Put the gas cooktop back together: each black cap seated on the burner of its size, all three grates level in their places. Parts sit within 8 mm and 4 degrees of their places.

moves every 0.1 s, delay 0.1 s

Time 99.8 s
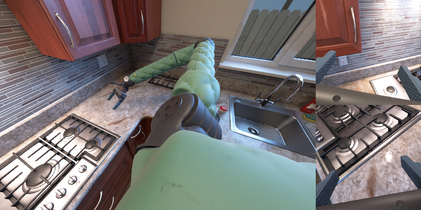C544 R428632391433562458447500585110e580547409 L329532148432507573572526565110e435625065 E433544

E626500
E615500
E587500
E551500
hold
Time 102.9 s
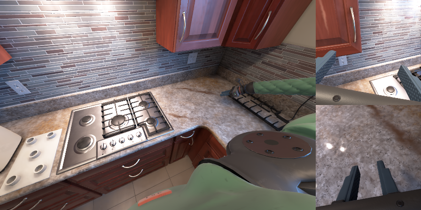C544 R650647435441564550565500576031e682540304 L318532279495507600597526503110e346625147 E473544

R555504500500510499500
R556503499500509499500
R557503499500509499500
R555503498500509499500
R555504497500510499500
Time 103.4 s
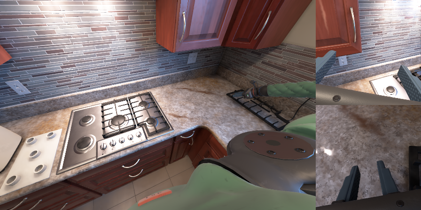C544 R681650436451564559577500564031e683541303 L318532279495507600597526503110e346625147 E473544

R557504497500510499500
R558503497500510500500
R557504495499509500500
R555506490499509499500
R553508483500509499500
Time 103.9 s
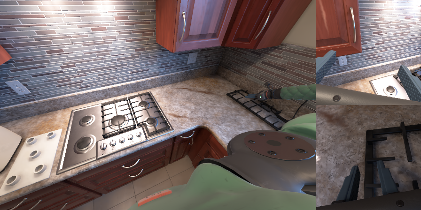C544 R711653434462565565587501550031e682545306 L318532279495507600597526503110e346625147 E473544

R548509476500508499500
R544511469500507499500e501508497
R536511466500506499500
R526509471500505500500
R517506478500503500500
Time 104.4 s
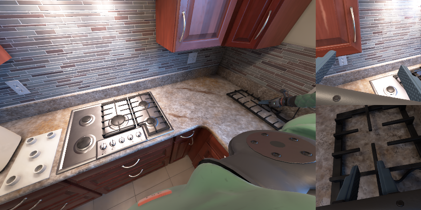C544 R734659420471565570592500538031e682549305 L318532279495507600597526503110e346625147 E473544

R507503489
R502500496
hold
hold
R500508501
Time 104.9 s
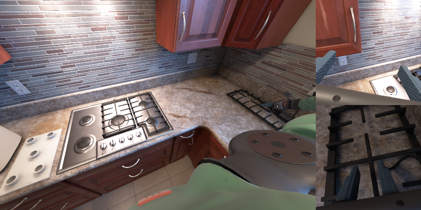C544 R738661416472566570593500537031e682549305 L318532279495507600597526503110e346624147 E473544

R501517504500501500500
R499521508
R498520508
R496514508
R496507508
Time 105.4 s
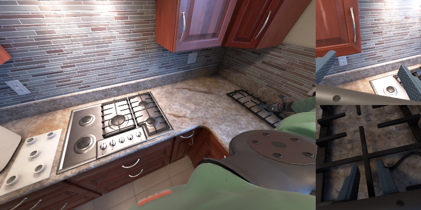C544 R737671419472566570593500536031e679556313 L318532279495507600597526503110e346624147 E473544

R496501507
R496499506
R497499504
hold
hold
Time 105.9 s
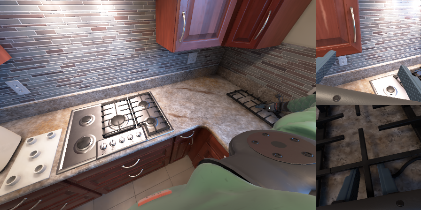C544 R736673423473566570593500536031e677559317 L318532279495507600597526503110e346625147 E473544

R499498500500500500469
hold
hold
hold
hold
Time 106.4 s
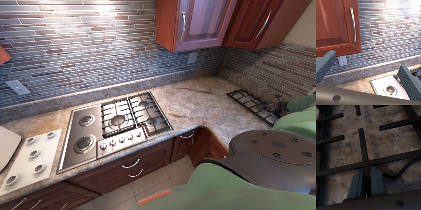C544 R736673423473566570593500536010e677559318 L318532279495507600597526503110e346624147 E473544

hold
R499496499
R499491499
R499485499
R499475499
R500466497
R501456493
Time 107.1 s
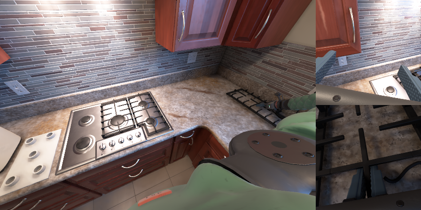C544 R734670423474568569593500536010e677556313 L317531278495507600597526503110e344625146 E473544

R501459492
R501469494
R500480497
hold
R500491499
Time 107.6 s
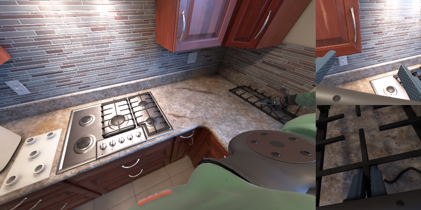C544 R735658423474567569593500536010e681549306 L317532278495507600597526503110e345625147 E473544

R499492498
hold
R499489495504500502500
hold
R497490496
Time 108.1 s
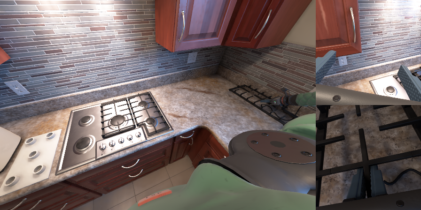C544 R735658422473565571593499536010e681548304 L317532278495507600597526503110e345625146 E473544

R493489496
R487485495
R481482494504499503500
R477482492
R473485492
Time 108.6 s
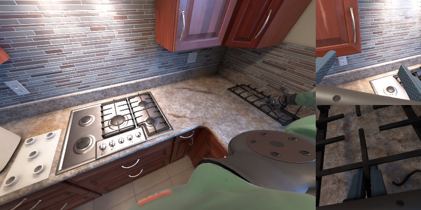C544 R729655421474566571593499536010e682544300 L317532278495507600597526503110e345625146 E473544

R469486491
R465485491
R459483491
R453481490
R448482488
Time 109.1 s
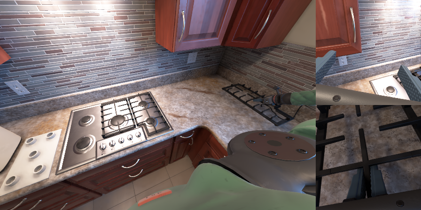C544 R710651419475566570594499534010e684535290 L317532278495507600597526503110e345625147 E473544

R445484488
R444487488
R445489488
R443490489
R443491489
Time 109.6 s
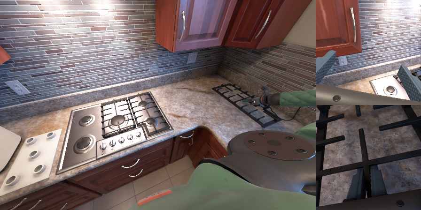C544 R682648414475566571594499534010e685528281 L318532278495507600597526503110e346625147 E473544

R443491488
R442490488
R444489488
R443489488
R443490488503497503500
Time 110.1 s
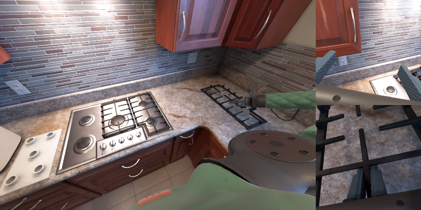C544 R652647409475566571594499534010e686527277 L318532278495507600597526503110e346625147 E473544

R443490489
R444490489
R444490489e500506509
R443490488e500510510
R443490488e501516509
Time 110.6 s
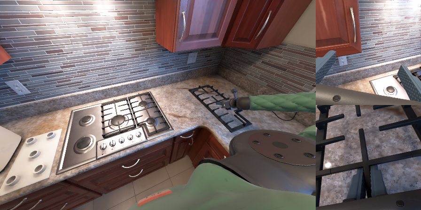C544 R623647405474565571594499535010e687532279 L318532278495507600597526503110e346625147 E473544

R443491488e501519511
R444491488e499521515
R444490488e498522517
R443489488502496503500e496523526 Le497497501
R444490488e493522532 Le498498500
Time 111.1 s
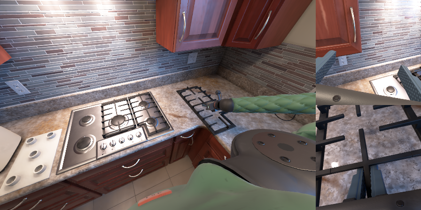C544 R593646400474565571594499535010e687541288 L318532278495507600597526503110e346625147 E473544

R443491488e490522538 Le498498500
R444491488e487522541 Le498497500
R443491487e484522545 Le498497501
R447491488e482521543
R456492489e482518539
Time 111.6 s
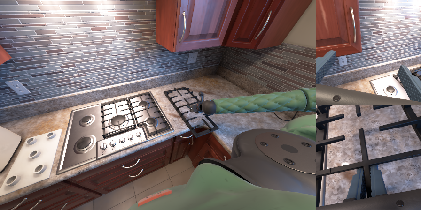C544 R563645395474565571594500535010e682552308 L319532278495507600597526503110e347625147 E473544

R466492491e483513533
R476493492e486511524
R486491494
hold
R500492497
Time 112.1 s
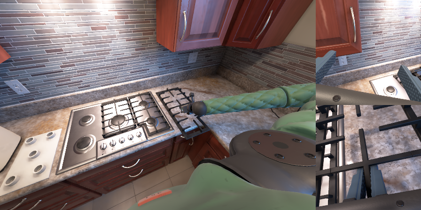C544 R549645392471565570593500538010e676556322 L319531278495507600597526503110e347624146 E473544

hold
hold
R492492496
R484492495503500502500
R473491494504501502500
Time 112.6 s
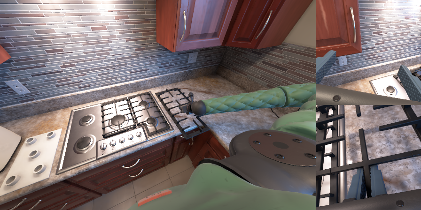C544 R547645392472566570593500538010e675557323 L319531278495507600597526503110e346624147 E473544

R463493491
R453494489
R446493489
R443492488
R443493487e453528545
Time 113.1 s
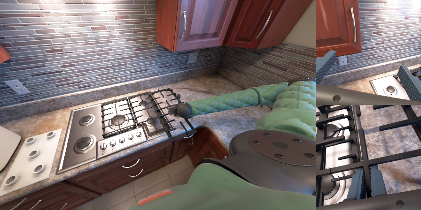C544 R525645389474565572594499535010e662570341 L319532278495507600597526503110e347624146 E473544

R444494487e449525543
R443493488e445528541
R444494488e444529535
R445494487e443527531
R446493488e441523528
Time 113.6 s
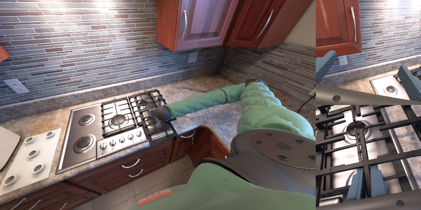C544 R496645384474565571594499535010e635585364 L319531278495507600597525503110e347624146 E473544

R445494488e439523525
R445494487
R446494488
R446494488
R447493489
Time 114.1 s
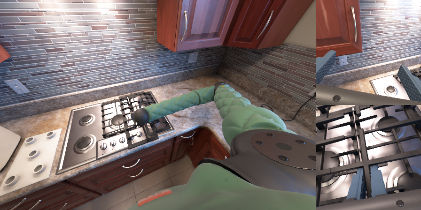C544 R466646379473566571593499536010e603597378 L319531277495507600597525503110e348624146 E473544

R446493488
R446494488
R447494488e439508504
R448493489e441505502
R447493488e440506499
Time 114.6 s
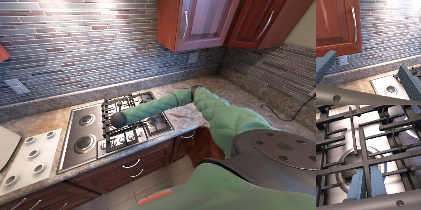C544 R437647374473565571593499536010e572606382 L320532277495507600597525503110e349624146 E473544

R448493488e443507496
R446493488503498503500e440506493
R447493489e444503492
R448495489e443503489
R449497489e445504487
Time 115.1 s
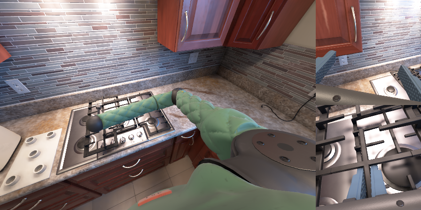C544 R407649369472565571593499537010e542610380 L321532278495507600597525503110e349624146 E473544

R452500490e449504485
R456501490e453503484
R462500491e458502485
R468498492e463502485
R472497493e467501486
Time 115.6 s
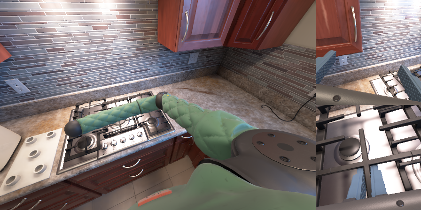C544 R382653365472565571593499537010e518612373 L321532278495507600597525503110e350624146 E473544

R475497494e469501486
R480500494e473501487
R484500495e477502488
R489499497e484502491
R494498498e486501493
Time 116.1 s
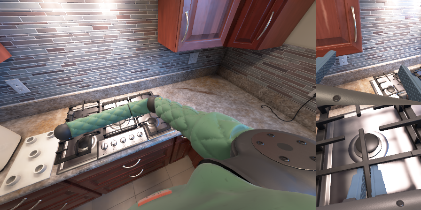C544 R369657363472565571593500537010e505613368 L321532278495507600597525503110e350624146 E473544

Re490499495
hold
hold
R502492498
hold
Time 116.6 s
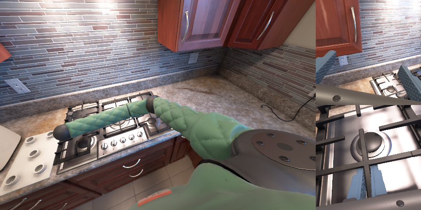C544 R368658363471565571593500538010e504613367 L321532278495507600597526503110e350624146 E473544

hold
R502492499
R503492500
hold
R502492499502501501500
hold
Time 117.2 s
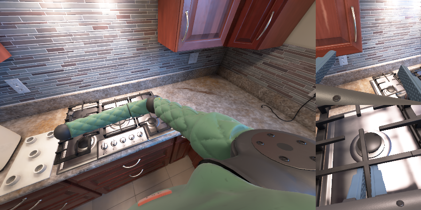C544 R368658364471565571593500538010e504613367 L321532278495507600597525503110e350624146 E473544

R501492498502500502500
R502494497
R504500498
R504506498
R504509498
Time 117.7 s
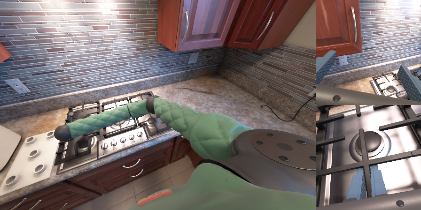C544 R369660364472564571593500537010e504614367 L321532278495507600597525503110e350624146 E473544

R503509497
R502510498
R502509498
R502507498
R502505497
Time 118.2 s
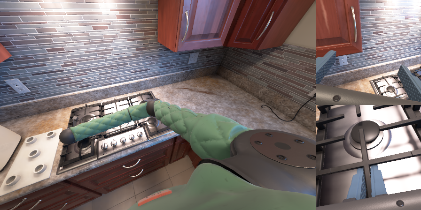C544 R369670364472564571593500537010e504618364 L321532278495507600597525503110e350624146 E473544

R502502498
R503500498
R503501498
hold
hold
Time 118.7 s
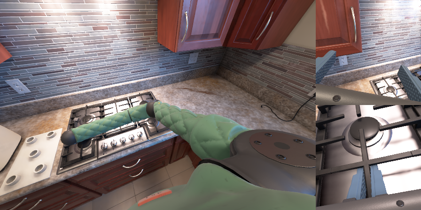C544 R368672364471564571593500537010e504619364 L321532278495507600597526503110e349624147 E473544

hold
R502493498
hold
R502493498502500502500
hold
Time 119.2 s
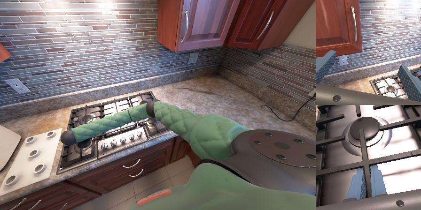C544 R369671364471564571593500537010e504619364 L321532278495507600597525503110e349624146 E473544

R503492497
hold
hold
hold
R502493498
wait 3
R502493498502500502518
R502498499500500500500
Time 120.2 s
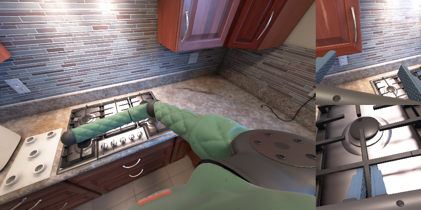C544 R369671364471564571593500537010e505619364 L321532278495507600597525503110e350624146 E473544

hold
hold
R501498500
R502500497
R504503493
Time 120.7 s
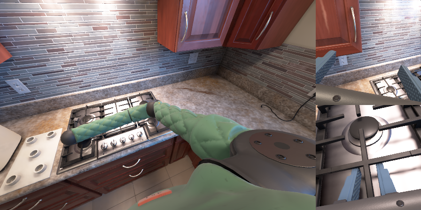C544 R368671364472564571593500537027e504619364 L321532278495507600597526503110e349624147 E473544

R506498490
R506487491500500500503
R506475493
R507469494500499500519
R513466491500496500500
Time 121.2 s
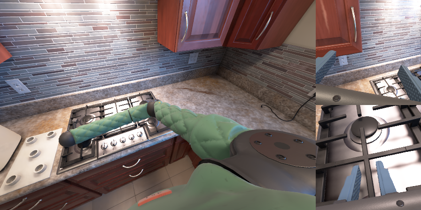C544 R370667360471564571593500537028e505619365 L321532278495507600597525503110e349624147 E473544

R522465487501493500519
R530466484501490500500
R534467482501488501520
R535466481501488501500
R535466480501488500518
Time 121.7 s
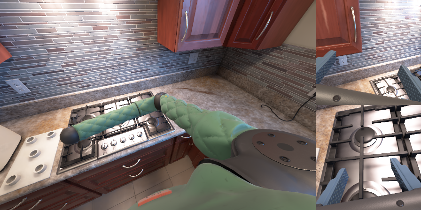C544 R382649353461563567586500551085e516611374 L321532278495507600597526503110e349624147 E473544

R534467480501488500500
R533468481501488500507
R527474484500490500500
R521480489500493500500
R513488493500496500500
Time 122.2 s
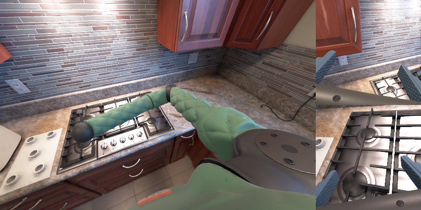C544 R398633343447562558574500568110e531603382 L320532278495507600597526503110e348624147 E473544

hold
hold
hold
hold
hold
